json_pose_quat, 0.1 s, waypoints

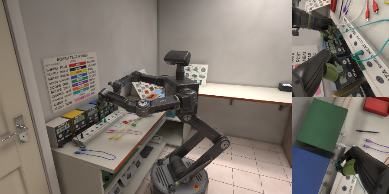R 558 -212 85, 65 23 -73, -50 -59 -63, 1, tips 15 36 125, 16 58 127, 6 45 63, -10 44 56, -22 42 51. L 653 -60 125, 62 -18 -76, 40 91 12, 12, tips 15 -28 124, 15 -66 125, 6 -44 74, -10 -40 66, -22 -39 59. Base. Camera 547 1270 665, -19 -93 -32, -98 21 -2
{"right": {"position": [0.558, -0.212, 0.085], "rotation": [0.252, -0.851, 0.375, -0.268], "gripper": 0.001, "thumb": [0.015, 0.036, 0.125], "index": [0.016, 0.058, 0.127], "middle": [0.006, 0.045, 0.063], "ring": [-0.010, 0.044, 0.056], "little": [-0.022, 0.042, 0.051]}, "left": {"position": [0.653, -0.060, 0.125], "rotation": [0.344, 0.214, 0.914, -0.016], "gripper": 0.012, "thumb": [0.015, -0.028, 0.124], "index": [0.015, -0.066, 0.125], "middle": [0.006, -0.044, 0.074], "ring": [-0.010, -0.040, 0.066], "little": [-0.022, -0.039, 0.059]}, "base": [0.000, 0.000, 0.000]}

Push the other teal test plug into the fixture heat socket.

{"right": {"position": [0.559, -0.212, 0.085], "rotation": [0.253, -0.852, 0.373, -0.266], "gripper": 0.000, "thumb": [0.016, 0.049, 0.121], "index": [0.018, 0.044, 0.122], "ring": [-0.011, 0.043, 0.056], "little": [-0.021, 0.041, 0.051]}, "left": {"position": [0.652, -0.060, 0.125], "rotation": [0.345, 0.212, 0.914, -0.016], "thumb": [0.014, -0.027, 0.124], "middle": [0.006, -0.044, 0.073], "ring": [-0.010, -0.041, 0.065]}}
